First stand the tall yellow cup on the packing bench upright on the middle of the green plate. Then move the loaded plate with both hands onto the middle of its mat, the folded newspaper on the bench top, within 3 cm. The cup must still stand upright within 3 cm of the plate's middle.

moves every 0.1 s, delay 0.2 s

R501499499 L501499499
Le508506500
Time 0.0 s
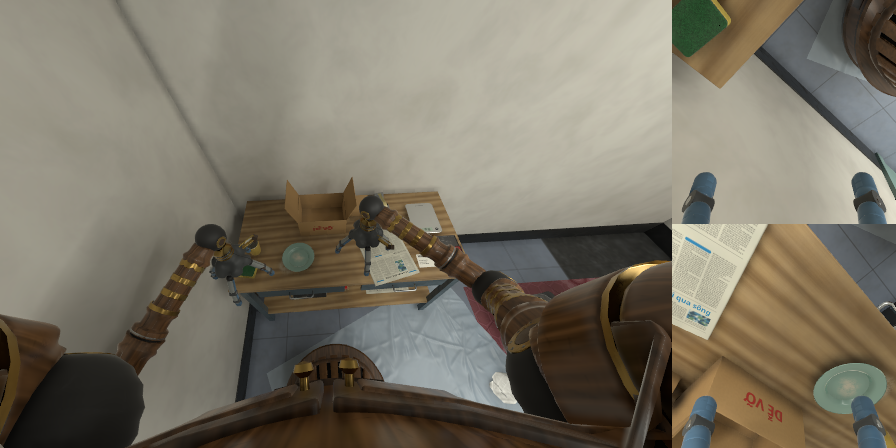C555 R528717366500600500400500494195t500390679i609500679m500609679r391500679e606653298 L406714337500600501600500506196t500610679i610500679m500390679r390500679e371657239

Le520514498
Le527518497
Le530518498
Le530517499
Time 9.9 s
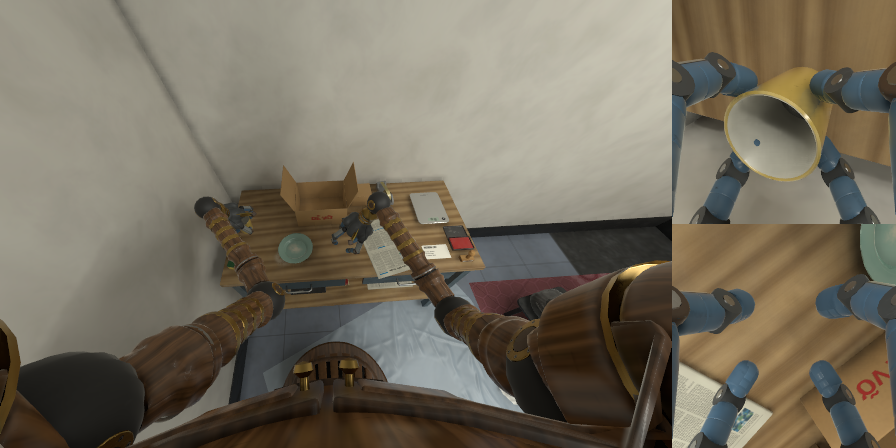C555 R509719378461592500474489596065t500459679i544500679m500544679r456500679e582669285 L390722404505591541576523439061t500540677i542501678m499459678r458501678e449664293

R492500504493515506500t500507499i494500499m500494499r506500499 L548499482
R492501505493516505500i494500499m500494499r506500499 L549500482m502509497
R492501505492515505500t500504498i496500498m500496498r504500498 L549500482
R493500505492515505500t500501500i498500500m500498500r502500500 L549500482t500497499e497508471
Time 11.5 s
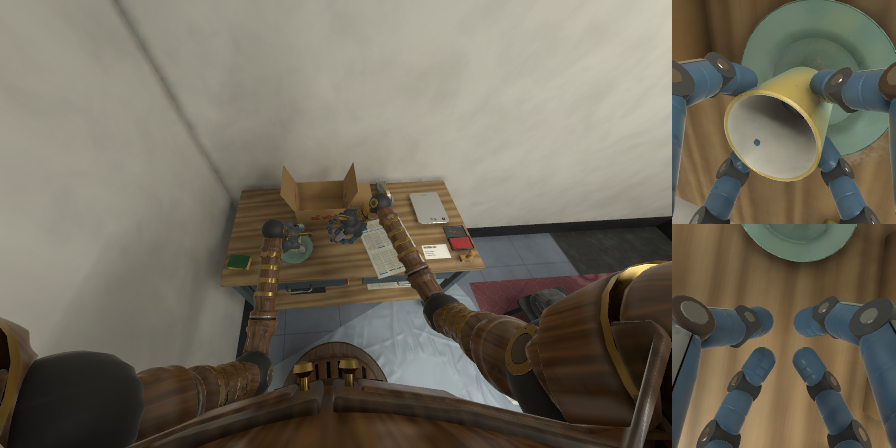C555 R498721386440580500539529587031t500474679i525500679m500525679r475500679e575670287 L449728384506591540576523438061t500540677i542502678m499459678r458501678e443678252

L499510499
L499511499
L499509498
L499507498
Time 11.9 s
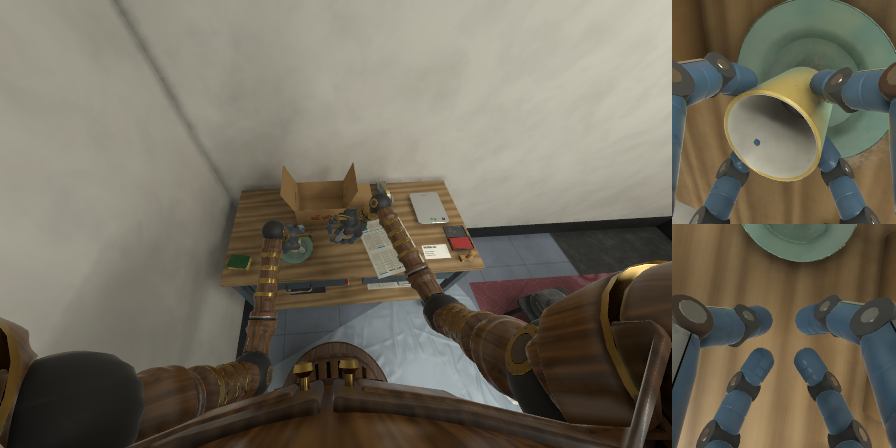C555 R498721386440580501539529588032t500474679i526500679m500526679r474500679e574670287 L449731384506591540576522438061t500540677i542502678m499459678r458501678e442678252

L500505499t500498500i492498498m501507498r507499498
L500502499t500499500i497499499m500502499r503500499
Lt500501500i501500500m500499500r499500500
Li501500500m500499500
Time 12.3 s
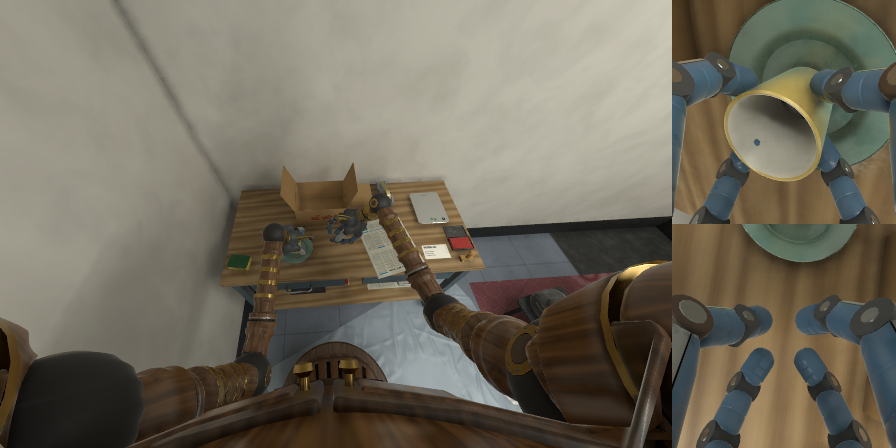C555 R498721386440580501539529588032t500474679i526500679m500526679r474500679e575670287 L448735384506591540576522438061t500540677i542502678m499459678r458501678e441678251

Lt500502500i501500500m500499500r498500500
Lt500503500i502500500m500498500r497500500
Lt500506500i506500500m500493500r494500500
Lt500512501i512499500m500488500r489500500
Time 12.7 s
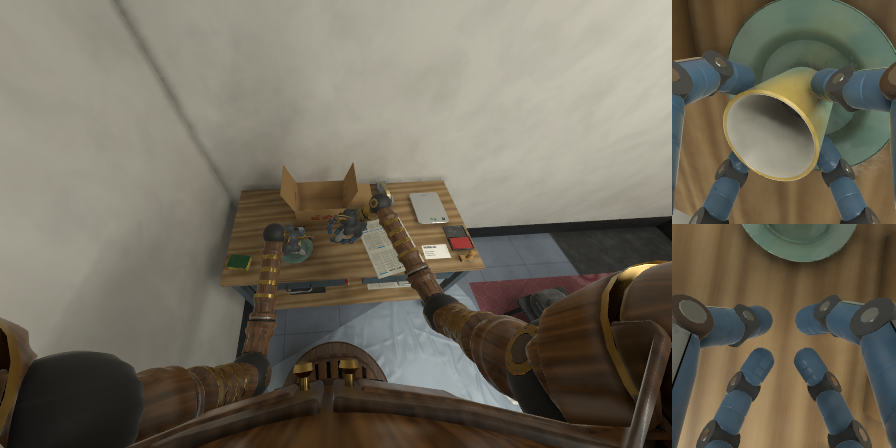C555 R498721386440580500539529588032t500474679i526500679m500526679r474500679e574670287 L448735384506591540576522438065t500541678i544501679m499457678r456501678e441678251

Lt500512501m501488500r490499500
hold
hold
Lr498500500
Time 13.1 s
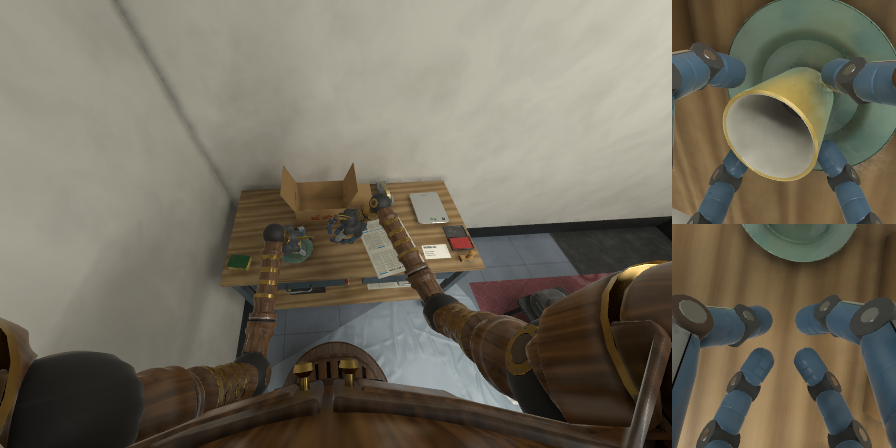C555 R498721386440580500539529588032t500474679i526500679m500526679r474500679e575670287 L448735384506591540576522438086t500553678i554501679m499447678r447501678e441678251

hold
hold
R497500499500501500500 L500490499t500504500i503499500m500497500r497500500
R494502499 L499479499
R491504498499502500500e501498505 L497467499
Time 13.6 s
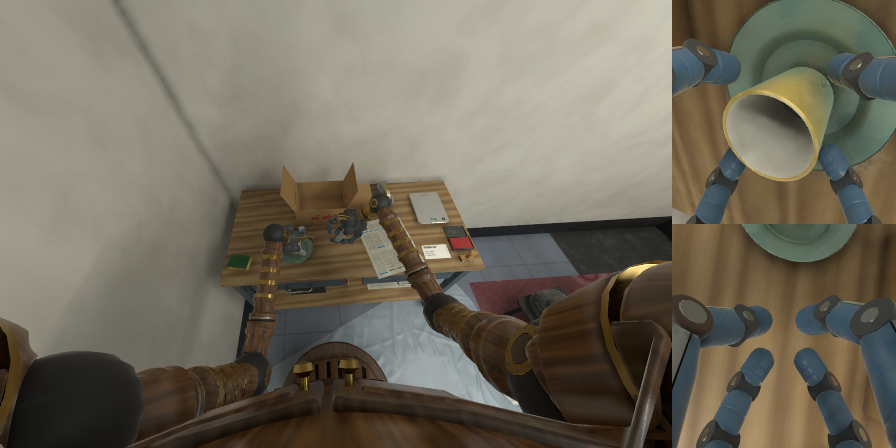C555 R498721386440580501539529587032t500474679i526500679m500526679r474500679e574670287 L448734384506591540576522438093t500556679i556501679m500443678r443500678e441678251

R489504499498502501500 L494462498499500499500
R488505500498503501500 L487473498496502494500i501500500
R485507499498503501500 L479489499494503488500t500498500i497500500m500502500r502500500e526494526
R481509499498504501500 L472498499492504485500t500492500i491500500m500508500r508500500
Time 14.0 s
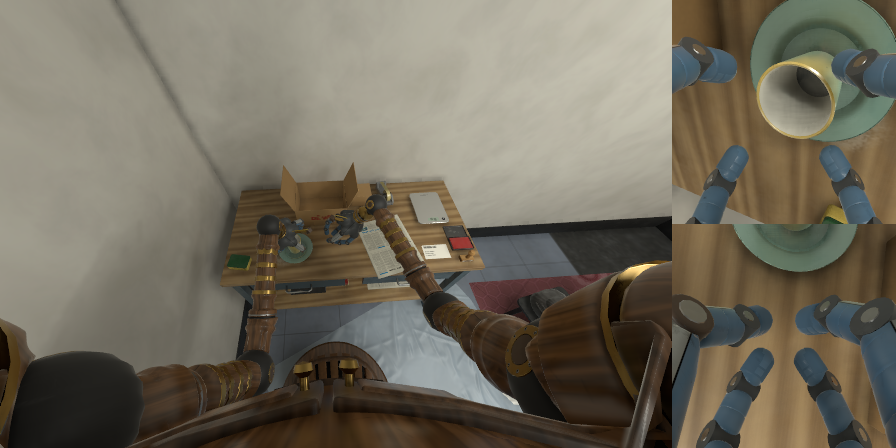C555 R493723386439579500541531586032t500474679i526500679m500526679r474500679e574669288 L447721384508592539576520438100t500560679i559500679m500441678r441500678e443678253

R480509499498504501500 L469501498492504484500t500489500i488500500m500511500r511500500
R480509499498504502500 L469503498493503485500t500489500i488500500m500511500r511500500
R481508499497504502500 L471505498493503486500t500489500i488500500m500511500r511500500
R483508498497503501500 L475510498493504486500t500489500i488500500m500511500r511500500
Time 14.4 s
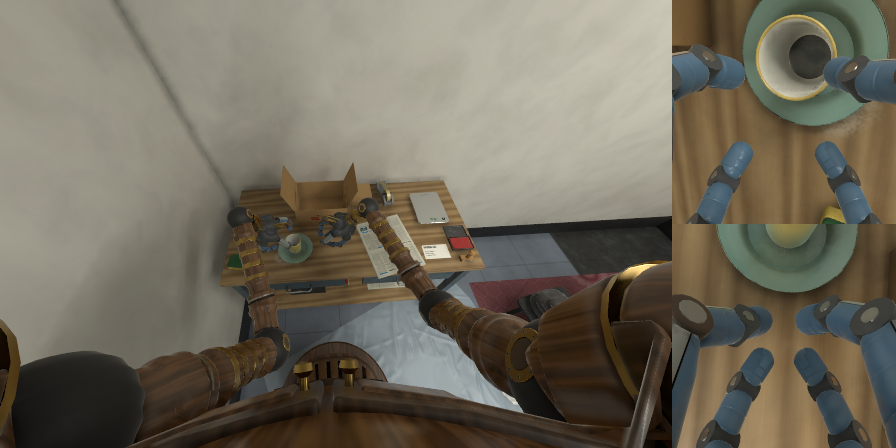C555 R485727386438578501545535582032t500474679i526500679m500526679r474500679e572669289 L435720383530591528574496432082t500551679i550500679m500449678r449500678e453674266

R485507499498503501500 L478516499493504485500t500489500i488500500m500511500r511500500
R487506498499503501500 L483520500493503486500t500489500i488500500m500511500r511500500
R489504498499502501500 L487521500493503487500t500489500i488500500m500511500r511500500
R492503498499501501500 L491517499495502490500t500493500i494500499m500511500r511500500
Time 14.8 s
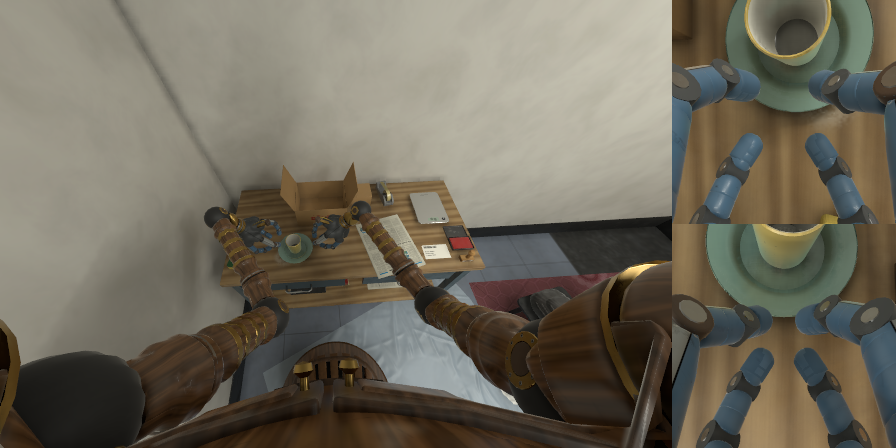C555 R478731386437577500548539578032t500474679i526500679m500526679r474500679e569668292 L426726383552584516566473430056t500537679i536500679m500462679r462500679e452668284

R495502499500501501500 L495511499497501494500t500495500i495500499m500505500r505500500
R498500499500501501500 L498505499499501498500t500497500m500505500r504500500
Lt500497499i494500498m500503498r503500498
Lt500499500i499500500m500501500r501500500
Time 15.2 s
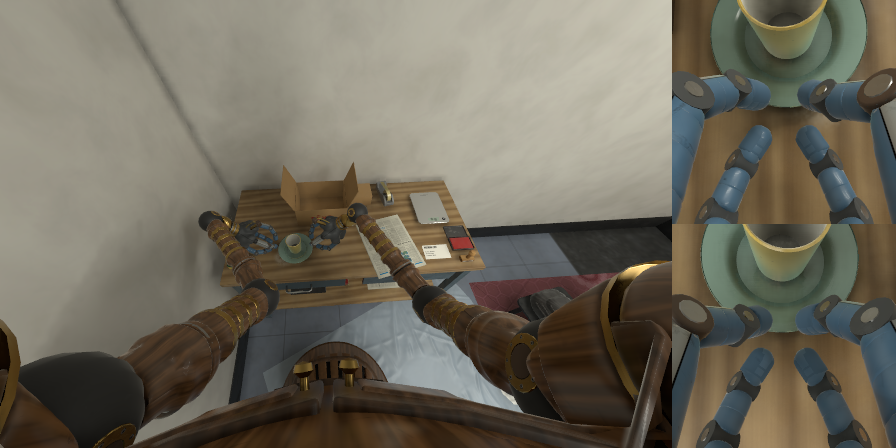C556 R475732385436577501549541577032t500474679i526500679m500526679r474500679e568668292 L423732382564576509558459430036t500527679i527500678m500472679r472500679e445662296

Lt500498499i497500499m500504499r504500499
Lt500494498i493500497m500508497r508500497
Lt500500501i501500500m500501500r501500500
R500503499 L501502499i504500502m500497502r497500502
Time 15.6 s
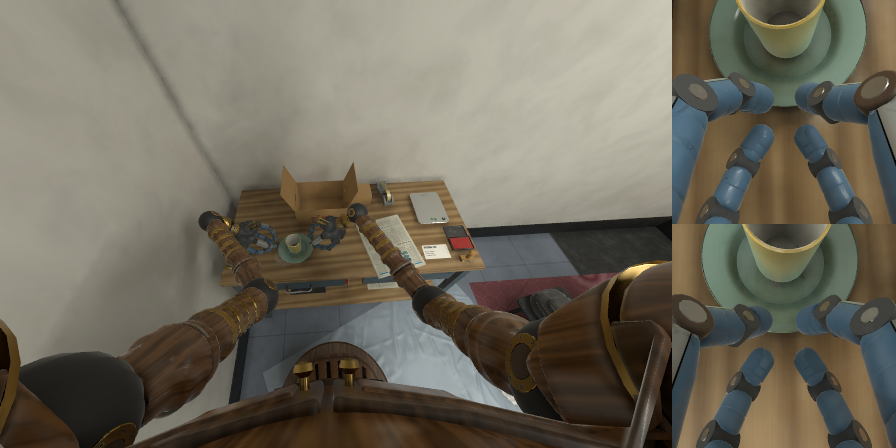C555 R475732386435576501549541577032t500474679i526500679m500526679r474500679e567668292 L423732382564577509558459430030t500525678i524500678m500475678r475500678e444662297

R498509499 L503509499
R496516499 L505516499
R495520499 L506520499m500499500
R495520499 L507519500
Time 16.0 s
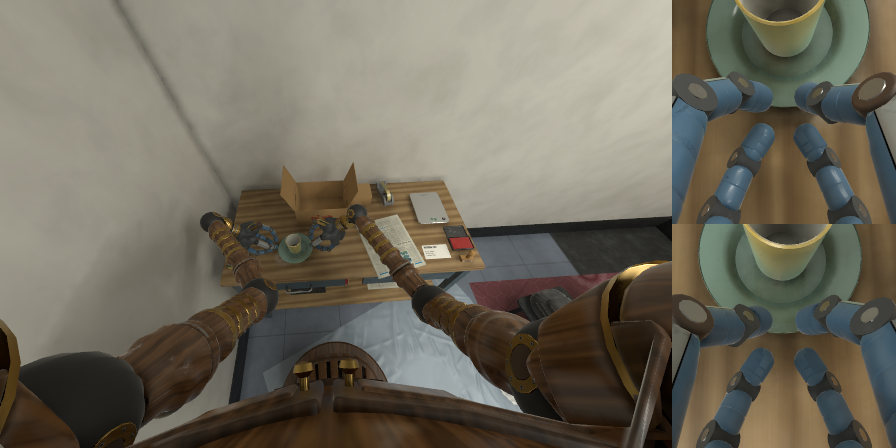C555 R474735386435576501549541577032t500474679i526500679m500526679r474500679e567668293 L423735383564577509558459430031t500525679i525500679m500475679r475500679e444662297

R494516499 L507516500
R493510498 L508511500
R492505498 L509505499
R491501498e498496508 L510500499
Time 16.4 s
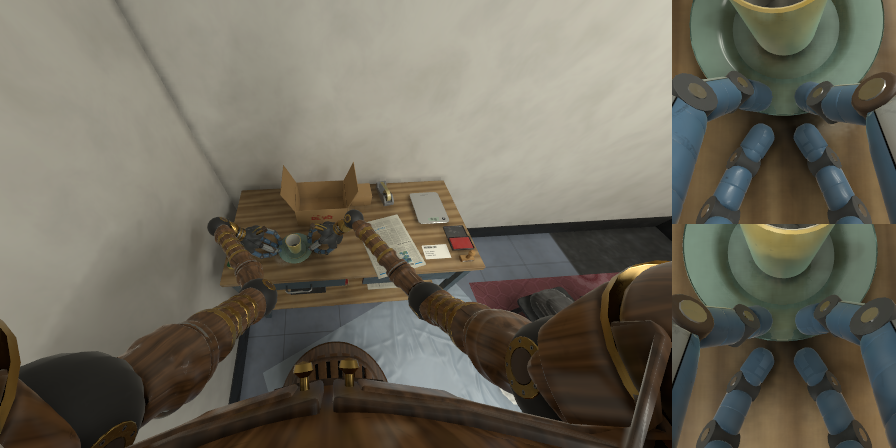C556 R471744386435576500549541577032t500474679i526500679m500526679r474500679e565667294 L426744383564577508558459430032t500525679i526500679m500474679r474500679e443662296

R492500498 L510500500
R494500498 L508500500
Lr497499501
R499500499r497501501 Lr496499501
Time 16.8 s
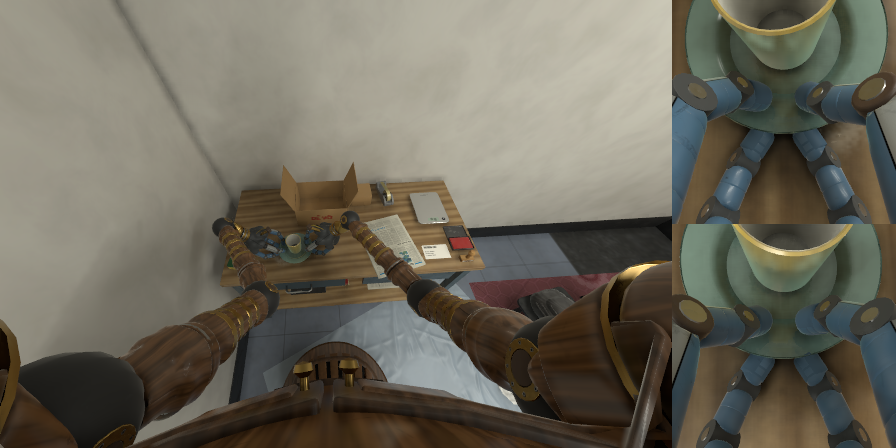C555 R467744385435576501549541577032t500474679i526500679m500526679r476500678e564666297 L430744383563577509559460430032t500525679i526500679m500474679r476501678e444663295

Rt500502500i497500500m500497500r498501501 Lt500497500i498500500m500502500r499499501
Rt500507500i492500500m500491500 Lt500491500i492500500m500508500r506499501
Rt500512500i488500500m500491500 Lt500489500i488500500m500512500r510500501
Rt500500499i498500498m500497497r502500499 Lt500499498i497500498m500503498r501500499
Rt500499497i497500495m501494494r506501497 Lt500500496i496500495m500505494r504500495
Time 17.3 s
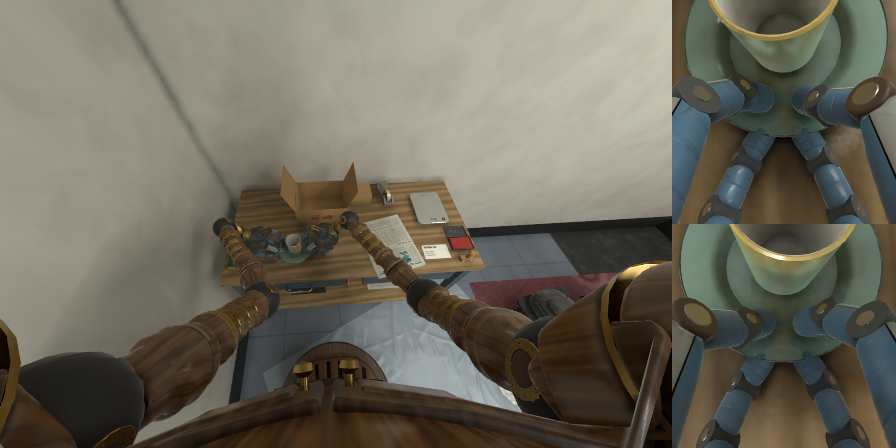C555 R467744385436576501550541577025t500478679i522500680m500523680r476499678e564666297 L430745383563577509559460430023t500520679i522500679m500477680r479500679e445663295

Rt500501496i494500493m501490492r511501495 Lt500497495i494500493m500509492r508500492
Rt500505496i491500494m501489493r512501494 L501498499t500496497m500508495r507500495
Ri492501496m501490495 Lt500498499i497500498m501505497r504500497
R501498499t500502499 Lt500499500i499499500m501502499r502500499
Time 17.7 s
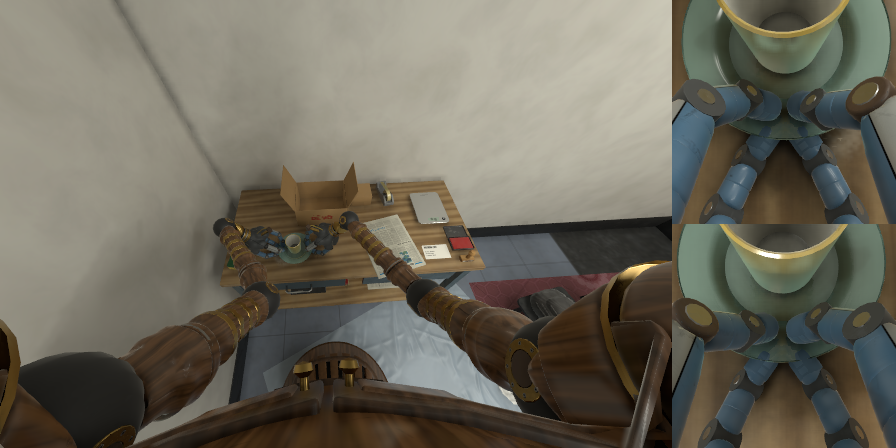C556 R467745385435576501549541577017t500482675i517499675m499518676r481500676e564666296 L431745383564577509559459430015t500517676i516500675m499483675r483500675e445663294

hold
Lm501504499r503501499
L500498499500500500500i498499499m501505498r504501498
Lt500498500
Li497499499r505501498
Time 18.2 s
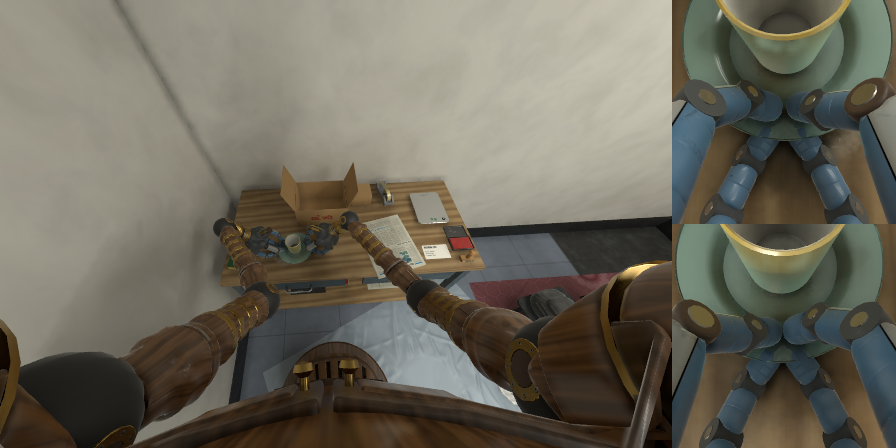C556 R467745385435576501549541577013t500484674i515497675m498517676r482501675e564666296 L431745383564577509558459430015t500516676i516501675m499482676r482499676e445663294

Lt500498499
Rr507499496 Lm501505497
Li497498499
hold
R501498499 L501498499
hold
L500498499r505502497
L500498499m502506497
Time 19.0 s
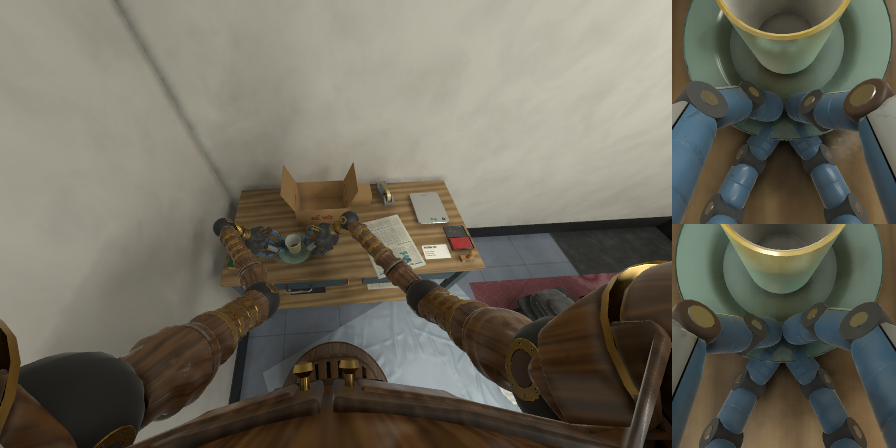C556 R467744385435576501549541577013t500484674i515497675m498517676r482501675e564667296 L431745383564576509558459430014t500516676i515500676m499482676r482499676e445663295

hold
R501495499 L501494499499500500500r505502498
R502486499498500499500 L501486499498500500500e504495507
R505480499497500499500 L505480500498500500500i498497498
R512478500497500499500i494504497 L511477501497500500500t500497499i496497498m501507497r506502497
R523482501 L522481500i494497497m501509496r508502496
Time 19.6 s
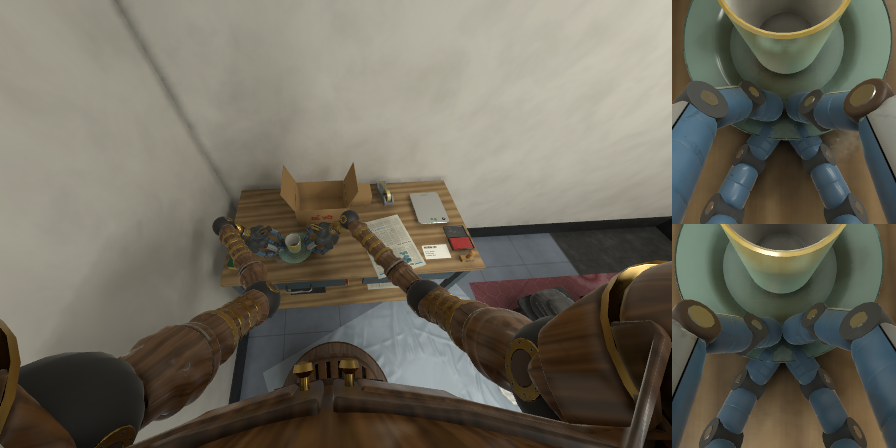C556 R467742385435576500550542576013t500484674i515497675m498517676r482501675e564666296 L431742383564576507558458431014t500516676i515501676m499483676r482500676e446663295

R535489502 L535489501t500495498i493497496m501510495r509502495
R544496502 L543496502
R548498503e516500496 L547497503
R548499503e517499498 L548499502i493496496
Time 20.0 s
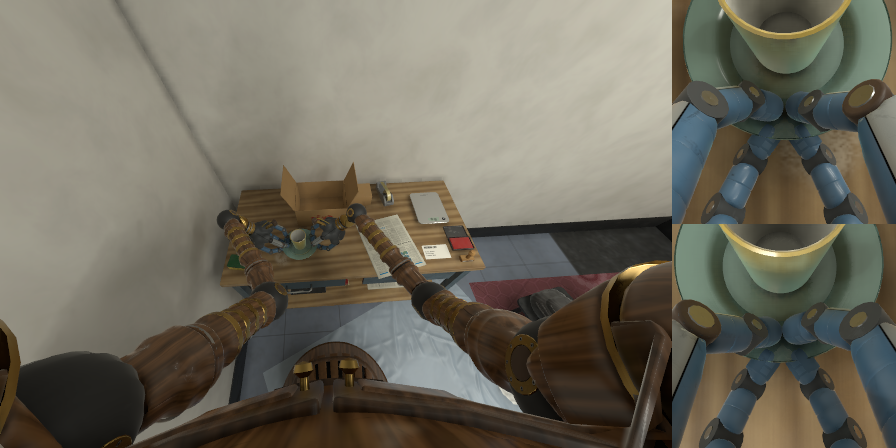C556 R477735386436577498550544575013t500484674i515497675m498517676r482501675e568667294 L440735383564577505558456432013t500516676i515501676m499483676r483500676e452663293

R548499502 L547499503
R547499502 L546499502
R547499503 L546499502e519497495
R547499503 L546499502
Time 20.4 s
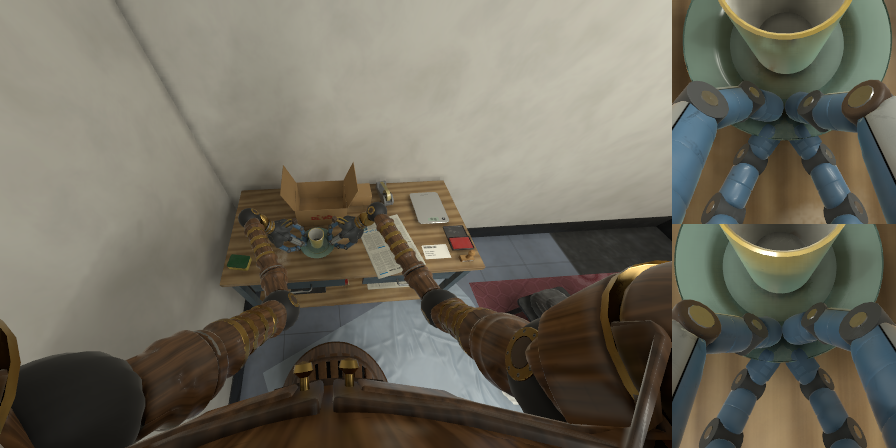C556 R497735387435576498550544575013t500484674i515497675m498517676r482501675e574669289 L461735385564577505558456432012t500515676i515501676m499483676r483500676e460665288

R547498503 L547499503
R547499503 L547499502
R547499503e519493507 L546499502
R547499502i495504497 L546499503
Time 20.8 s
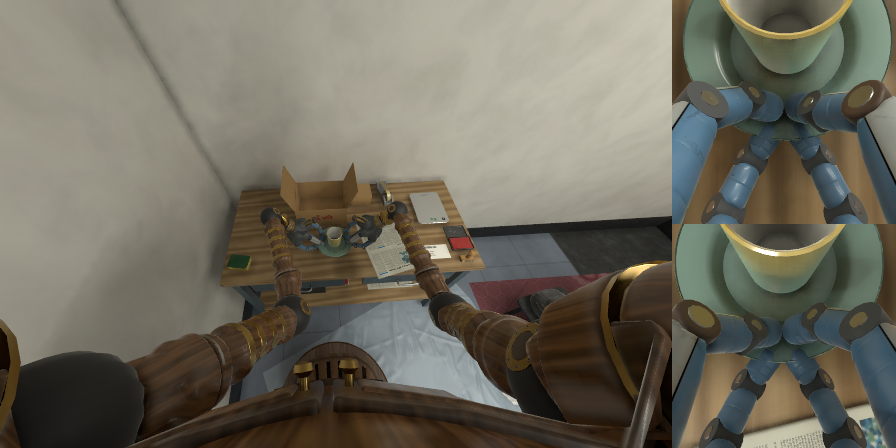C555 R518735389435576498550544575013t500484674i515497675m498517676r482501675e579669287 L482735387564576505558456432012t500515676i515501675m499483676r483500676e467664284

R547498503 L546498503
R547498503 L546498502e519491503
R546498503 L545499502i494495496m503509494
R547498502499500499500 L546499503
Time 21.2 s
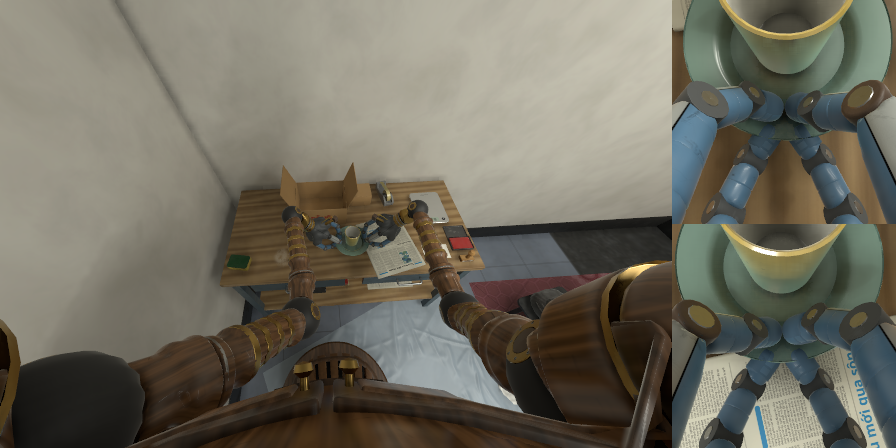C555 R539735390435576498550544575013t500484674i515497675m498517676r482501675e586666288 L503735388564576505558456432012t500515676i515501675m499483676r483500676e474662283

R546498502r507498497 L546498503
R546498503i494503497r507499496 L546497503
R546499503e522484514 L546498502
R545500502e522483515 L544500502
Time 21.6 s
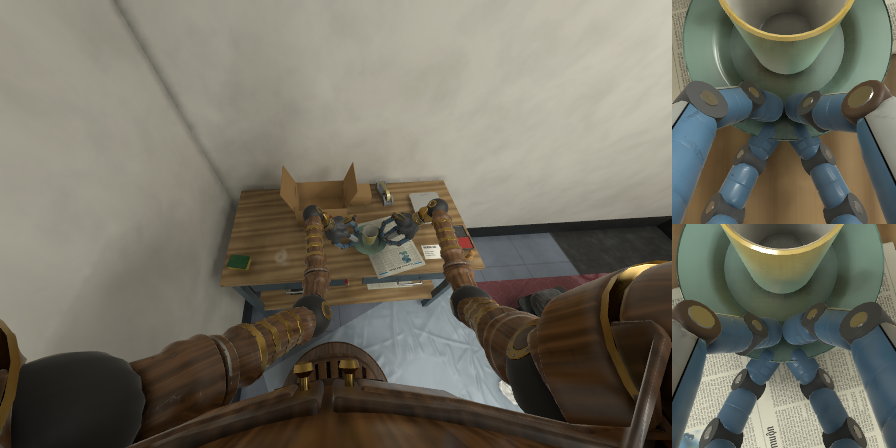C556 R559735391435576498549545575013t500484674i515497674m498516676r482500675e593663290 L523735389564576505558455432012t500515676i515500675m499483676r483499676e481659284

R542503501e518482517 L541503502
R532509501 L531509501
R516516500 L516516500
R505517499 L504518499
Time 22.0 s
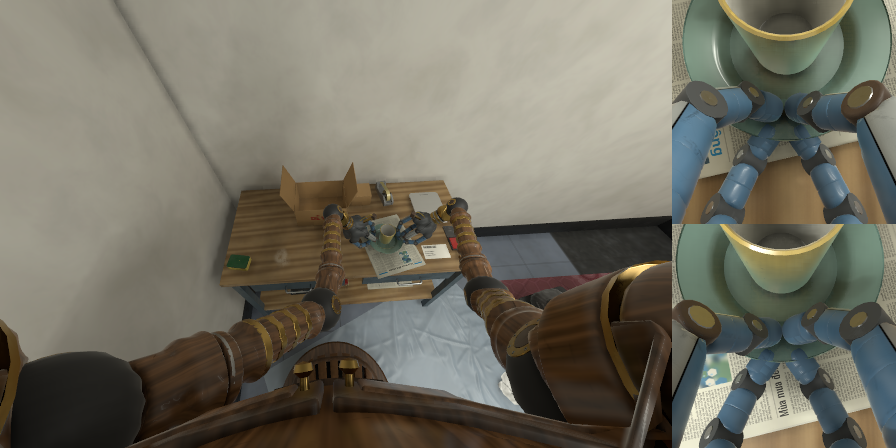C556 R579736393435576498549545575013t500484674i515497674m498516676r482500675e601656296 L543736391564576505558455432012t500515676i515500675m499483676r483499676e487653287

R500513499 L498513499
R499507499 L498507499
Lt499497498i494495497r509504495
hold
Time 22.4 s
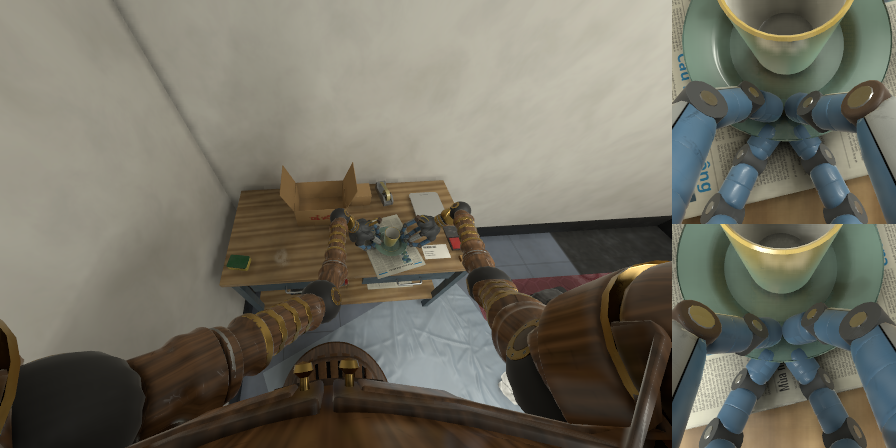C556 R584744393435576497549545575012t500484674i515497674m498516676r482500675e602653300 L548744391565576505558455432012t500515676i515500675m499483676r483499676e487651291

hold
R499498499500500500500 L499499499500500500500
hold
hold
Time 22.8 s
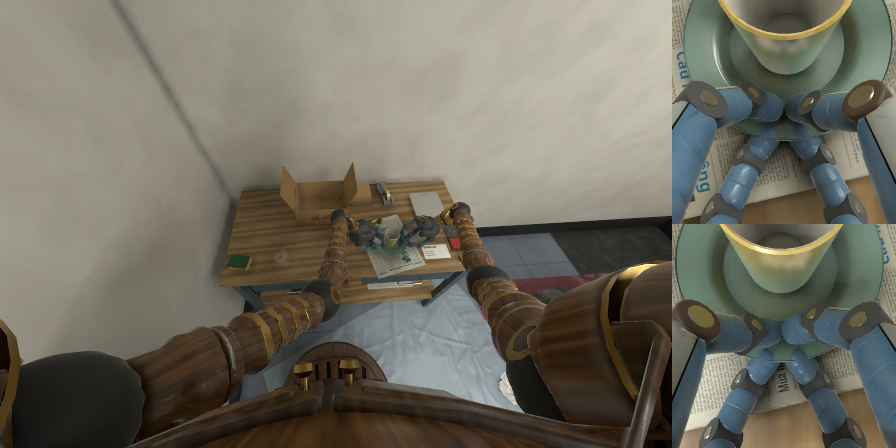C555 R584744394435576498549545575013t500484674i515497674m498516675r482500675e602652301 L548744391565576505558456432012t500515676i515500675m499483676r483500676e487651292

hold
R499498498500500500500 L499498498500500500500
Lt499496497i494494496m504509495r508503496
L499498499
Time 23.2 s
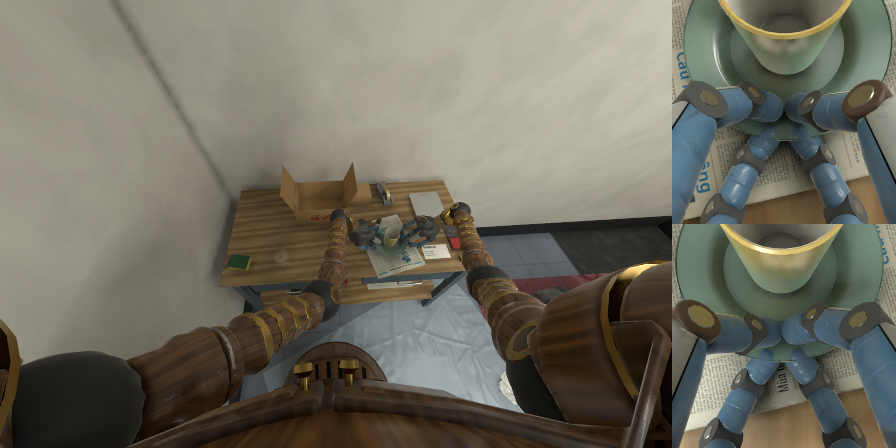C555 R584744393435576497549545575012t500484674i515497674m498516675r482500675e602653301 L548744391565576505558455432012t500515676i515500675m499483676r483500676e486651291

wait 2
R499498499i497502499m501496498r504500498 Lt500498499i497497499m502505498r504502498
Ri500499500m500499500r501500500 L499499499t500500501i499500500m500501500r501500500
Rt500499500i501500500m500501500r499500500 Lt500501500i501500500m500499500r499500500
Rt500498500i502500500m500502500r498500500 Lt500502500i502500500m500498500r498500500
Lt500503500i503500500m500497500r497500500
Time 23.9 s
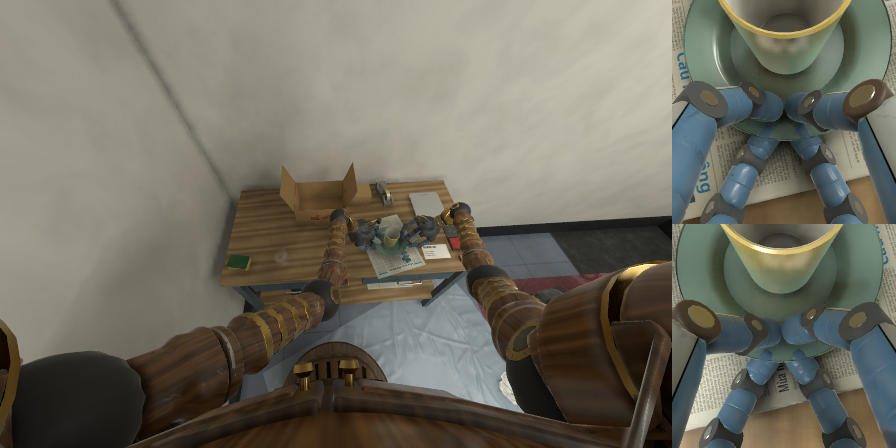C555 R584744393434575497549545574013t500484674i515497674m498517676r482500676e602652301 L548744391565576505557455432013t500516676i515501675m499483676r483500676e486651291

Ri502500500 Lt500503500i504499500m500496500r496500500
Lt500503500i504499500r496500500
Rr498500500 Li502500500m501496501r495500501
Rm501502500 Lm501496501
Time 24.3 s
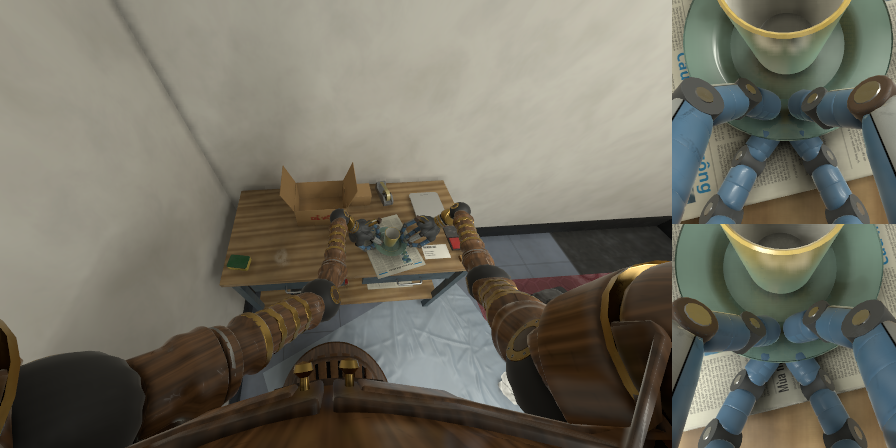C555 R584744393435576497549545574016t500482674i517497674m498517675r481500675e602652301 L548744391565576505558455432018t500519676i518500675m499481675r481500675e486651291

Lm501495501r495500502
R503498498501500499500 L495499498501500501500
R509497499503500499500r498500501 L489498497502500501500m500496502
R513494499503500499500r498500501 L485495496503500501500r496499502
R514490498503500499500r500500501 L485491496503500500500m499500501
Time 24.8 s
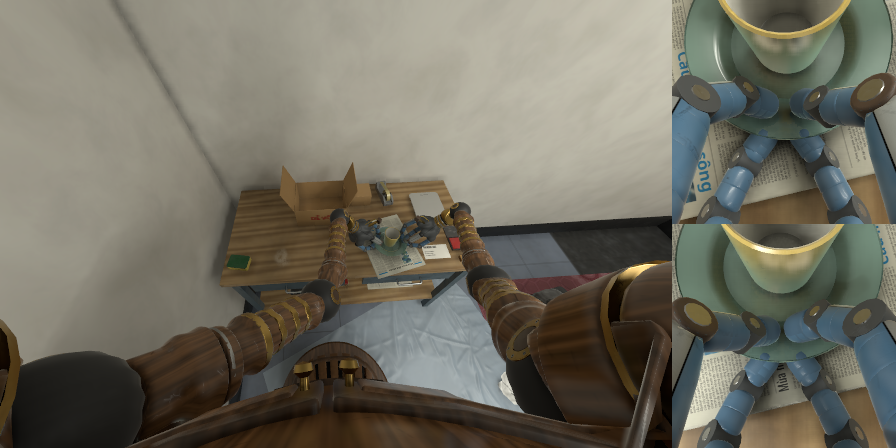C556 R584744393435576498549545575017t500482674i517497674m498519675r480500675e602653301 L547744391564576505558456431022t500520676i520500675m500478675r479501675e486652291

R513482499t500493501i508501501m500508501r494500501 L485482498t500509502i509499502m500493501r491500502
R513471500t500484503i517502503m501516502r487500502 L485471498501500500500t500516503i516499503m500488502r487500502
R515462500t500484504i517502504m501515503r486500503 L484462498i515500503m500488502
R517457500t500489503i513502503m501511502r489500502 L482458497t500509501i510500502
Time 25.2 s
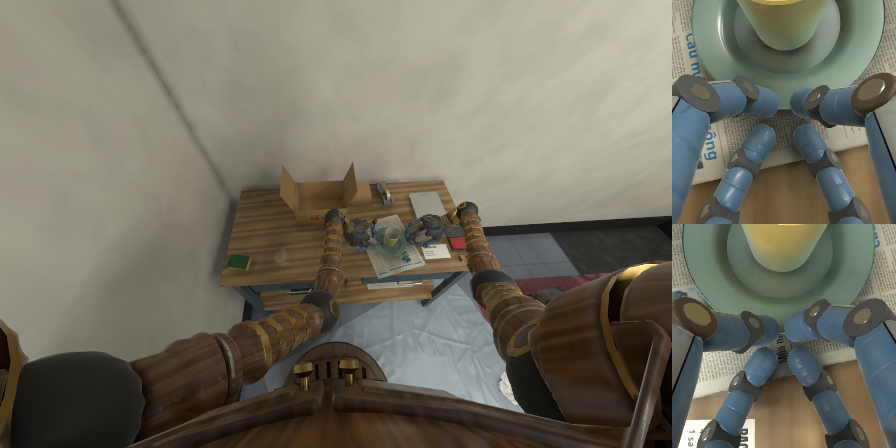C555 R591740394436577501550541576021t500480674i519497675m499521676r478500676e604653298 L541740390564577508558459430027t500522676i521500676m499475677r474500677e485656284

R517456500 L481457498m501496500
R516459500t500497501e516489503 L482459498e505497501
R513467500 L485466498r499500500
R510475499r499500500 L490476498i501500500
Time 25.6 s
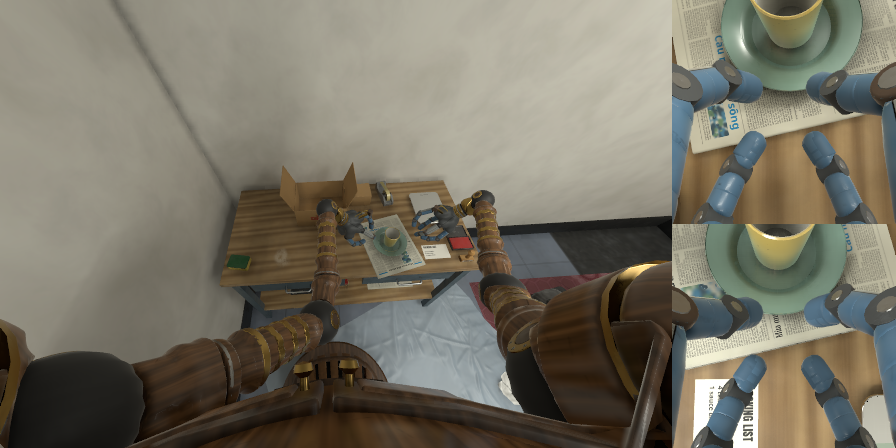C555 R598722394436577501550540576052t500464678i536499678m500536678r464500678e609652295 L533722390563577509559460430054t500537679i536500679m500464679r463500679e485659279

R505485499m500501500 L493486499
R501493499
hold
hold
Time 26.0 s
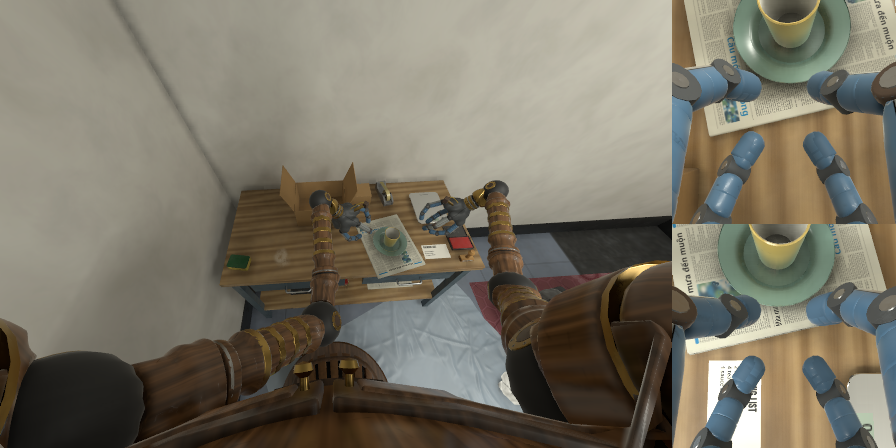C555 R603711394436577501550541576055t500462679i537499678m500537678r463500678e613650295 L528712390563577509559460430055t500537679i537500679m500463678r463500679e486658279

hold
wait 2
R498498499 L498499498
R497498499
hold
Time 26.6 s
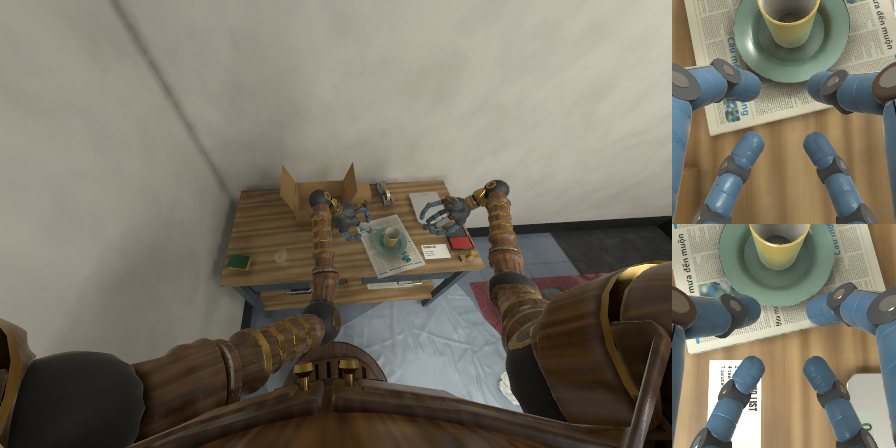C555 R603711394436577501550541576055t500462679i537499678m500538678r462500678e613649295 L528711390564577509558459430055t500537679i537500679m500463678r462500679e486658279

L499499499
hold
hold
hold
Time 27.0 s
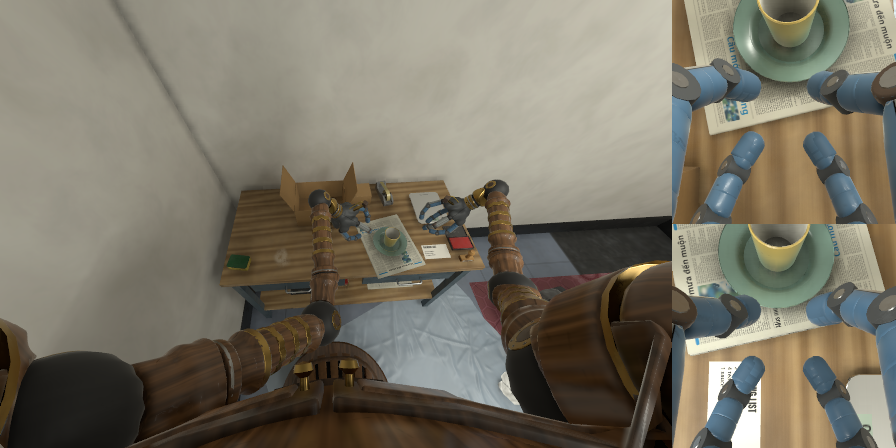C555 R603711394436577501550541576055t500462679i537499678m500538678r462500678e613650295 L528711390564577509558459430055t500537679i537500679m500463678r462500679e486658279

hold
hold
hold
hold
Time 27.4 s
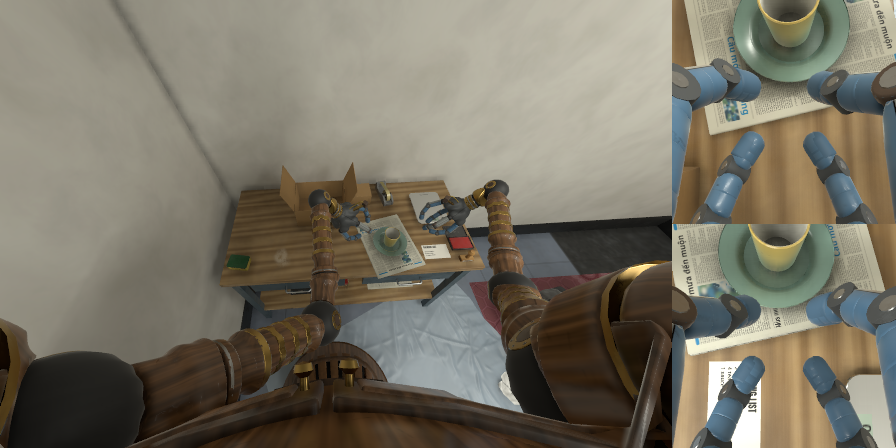C555 R602711394436577501550541576055t500462679i537499678m500538678r462500678e613650295 L528711390564577509558459430055t500537679i537500679m500463678r462500679e486658279

hold
hold
hold
hold
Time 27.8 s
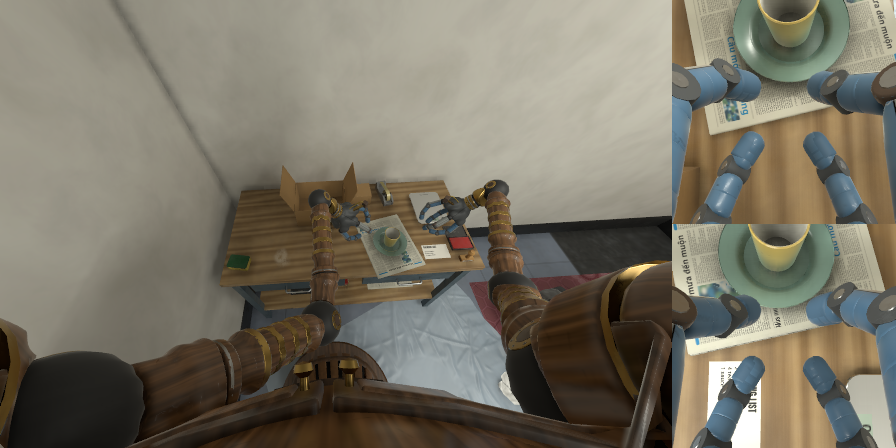C555 R602711394436577501550541576055t500462679i537499678m500538678r462500678e613650295 L528711390564577509558459430055t500537679i537500679m500463678r462500679e486658279

done
